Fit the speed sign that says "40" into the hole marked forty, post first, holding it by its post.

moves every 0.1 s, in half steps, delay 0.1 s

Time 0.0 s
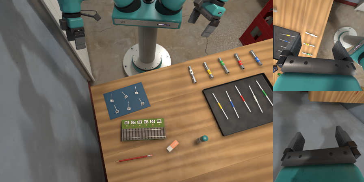C568 R431647362491586449561464429094 L561647378463587466463520591094

hold
R504506497502504498500
R513516492505512493494
R526528483508522487500
R537540476510532483493
R550550470513542477500
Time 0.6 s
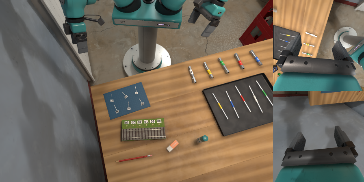C568 R435651359491588454549464421084 L561647378463587466463520591094

R561554461515554474494
R568558458517560474500
R568558458517562476493
R565560460517564478500
R566566458519566480496
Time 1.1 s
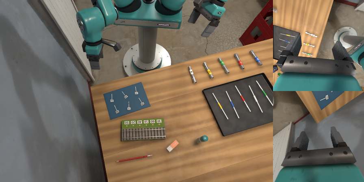C568 R450665349493595471498470405068 L561647378463587466463520591094

R568578458518568482500
R568590458520568484500
R563594463520562486500
R554590468519554490500
R539574477515542496500
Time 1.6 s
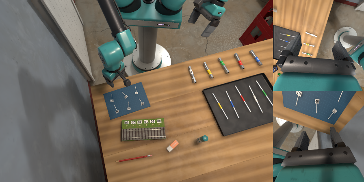C568 R470690338497600494434494425064 L561647378463587466463520591094

R526552483510528497500
R515530490506516499500
R506514497502506498500
R502506498
R500502500500500500500
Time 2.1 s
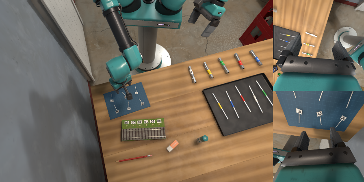C568 R475700334499600502420500440064 L561647378463587466463520591094

hold
hold
R498500500500500500460
R498504500500500500460
R496510500500500500462
R492520501
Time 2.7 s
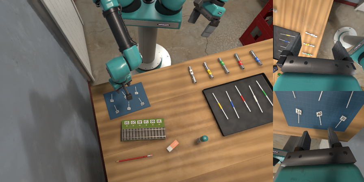C568 R475701334499600502420500440049 L561647378463587466463520591094

R490526501
R490528501
R488528501
R490528501
R496528502
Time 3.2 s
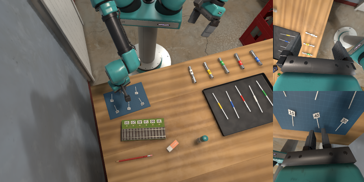C568 R472707335498600502420500440020 L561647378463587466463520591094

R498522500
R498514500
R500508500
R500508500
hold
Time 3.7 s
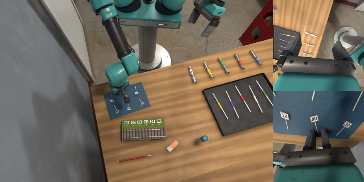C568 R471712335498600502420500440020 L561647378463587466463520591094

hold
R500504500500500502480
hold
hold
hold
hold
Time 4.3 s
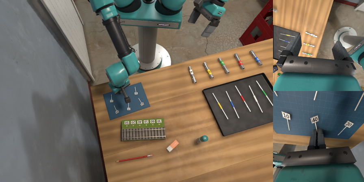C568 R472712335498600502420500439003 L561647378463587466463520591094

hold
hold
R500494498500498496500 L491504493502502500460
R502484496501494492500 L478510483504506500460
R507470495500488486500 L463516469506510501460
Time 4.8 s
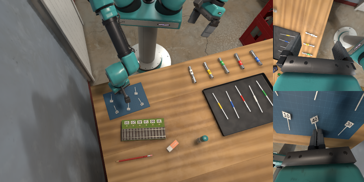C568 R472712335498600502421500439001 L561647378463587466463520591094

R511460493500482480500 L451520458510512501460
R513454490499478474500 L434526448512514503460
R518454488498474466500 L421528436509516505460
R518460488495470461500 L416528431509518505460
R518466488491468459500 L416528429509518507460
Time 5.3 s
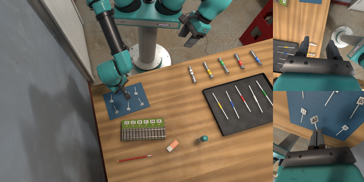C568 R475701332521598503435516426001 L545653365458588479475511596048

R520472488489468456500 L412530427507518509461
R520478488485468456500 L414530429505516511500
R518482486479470453500 L412534427505516511500
R518482486475472453500 L414538427505514513500
R518482488474474452500 L414542429502514514500
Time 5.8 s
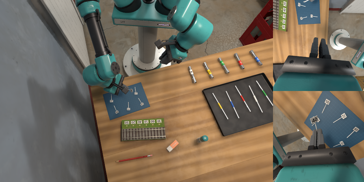C568 R480694329557582503469525408001 L521661345449586493490503599003

R516480488471476456500 L419544434502514514500
R511480489470482462500 L431542441501512512500
R511482491474488469500 L445538453501508510509
R509488495481492478500 L460528467499504508500
R504492497488496484500 L474520479499502506500
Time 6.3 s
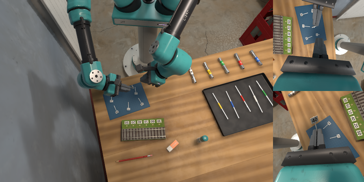C568 R484689326583556498494506400001 L501673328439579502502500600000

R502494498 L489508489500502502500
R500500498498498498500 L497504496
L498500498
R500500500500500498500
L500500500
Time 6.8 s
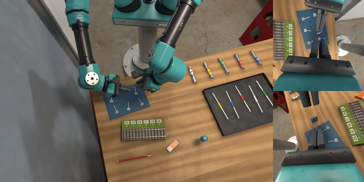C568 R485688325587550497497500400001 L497676325437578502504500600008

hold
hold
hold
L498502502504492502500
L496504503507482507500
L495504505511474507500
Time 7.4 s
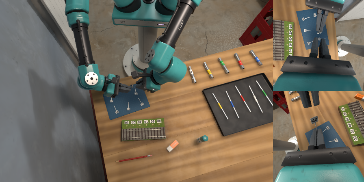C568 R485688325587549497497500400001 L497676325437578502503500600008

L495506507513468508500
L493508507513466510500
L491508507513468510500
L491510507513470510500
L489512505513470508500
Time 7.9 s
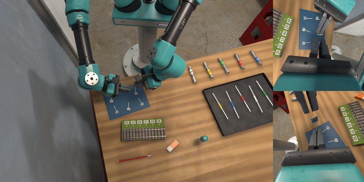C568 R485687325587549497497500400001 L495678327432572491473486595008

L490516503511476505500
L490518503507484505500
L488518501
L488514499
L488510499500500500500
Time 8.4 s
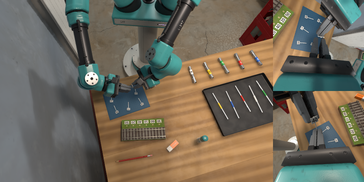C568 R485687325587549497497500400001 L492682328430570484457477587008

L492508499
hold
L498502500
hold
hold
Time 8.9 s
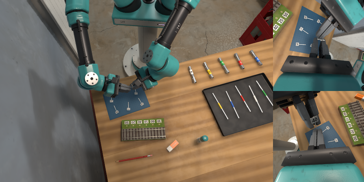C568 R485687325587549497497500400001 L490684327430570484457477587008

hold
L498500498
L494500497
L494500497
hold
L498500500
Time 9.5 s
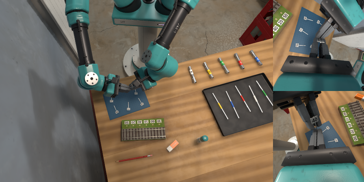C568 R485687325587549497497500400001 L489684327430570484457477587008

L498500500500500498497
L500500500
hold
hold
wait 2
R500500500500500500515
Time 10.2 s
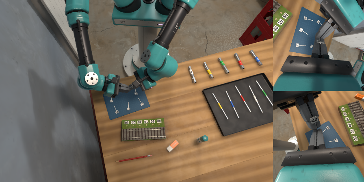C568 R485687325587549497497500400001 L489684327431570484457477587001

hold
hold
hold
R496498500500500500514
R490494501
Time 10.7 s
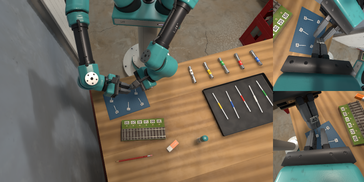C568 R485687325587549497497500400020 L489684327431570484457477587001

R482490502 L503502492500502498500
R472484501 L507508477499504494500
R466480500 L512516453499506488500
R464480502 L517520427498506480500
R464480502 L522524414497506473500
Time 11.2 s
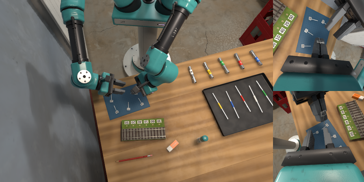C568 R478684325587549497497500400030 L491686319435575486458480589001

R464480502 L525524408498504469500
R469484502 L525532408496500467500
R478488501 L525544406496496465500
R488490501 L524548418496494467500
R494496499 L517544442497494475500
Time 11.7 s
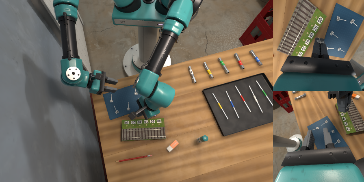C568 R471679326587549497497500400030 L498694297457589486456493590001

L510532467496494485500
L504526484
L500514496
L500510500
L500504500
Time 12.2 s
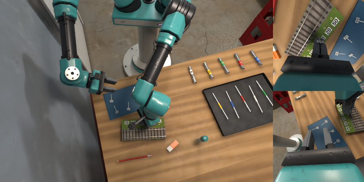C568 R470679326587549497497500400030 L500702288469593483453501588001

hold
hold
hold
L500504500
L500508500502502498500
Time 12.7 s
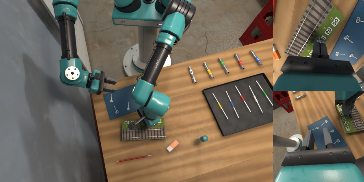C568 R470679326587549497497500400030 L500703288469593482453501588001

L500510500
L500512500
L502510498
L502508500
L500502500
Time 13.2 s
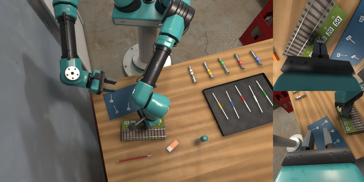C568 R470679326587549497497500400030 L500706288469594484453500589001

hold
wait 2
L500502500
hold
L500504500
hold
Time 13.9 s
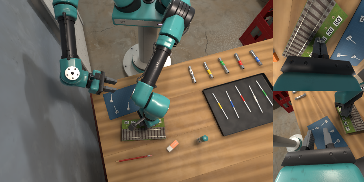C568 R470679326587549497497500400030 L500706288469594484453500589001

L500504500
L500504500
hold
hold
L498502500
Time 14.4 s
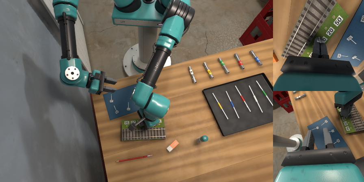C568 R470679326587549497497500400030 L500707288469594484453500589001

hold
L500504500
L500504500
hold
hold
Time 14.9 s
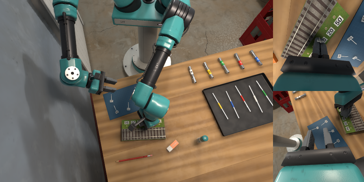C568 R470679326587549497497500400030 L500707288469594484453500589001

hold
L500502500500500500511
L500500500
L504500502
L507496505
L513488506
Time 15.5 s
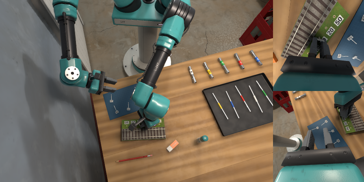C568 R470679326587549497497500400030 L501707289469594484453500589012

L519478508500500500512
L525464513
L530454516500500500519
L534444518
L536444518
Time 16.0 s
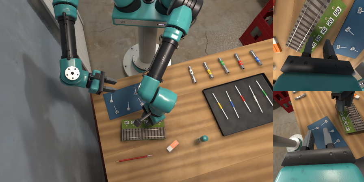C568 R470679326587549497497500400030 L507699292469594483453500588037

L530450516
L525460513
L517472510
L511484505
L506492503
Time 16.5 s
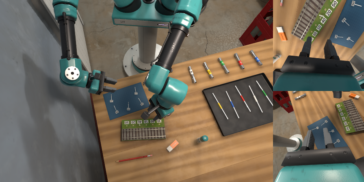C568 R470679326587549497497500400030 L514687296469594483453500588040

hold
hold
hold
hold
hold
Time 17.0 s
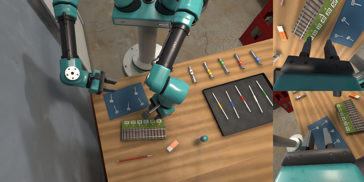C568 R470679326587549497497500400030 L514687296469594484453500588040

hold
hold
hold
hold
hold
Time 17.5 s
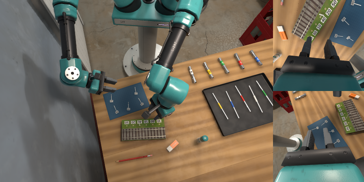C568 R470679326587549497497500400030 L514687296469594484453500588040

done
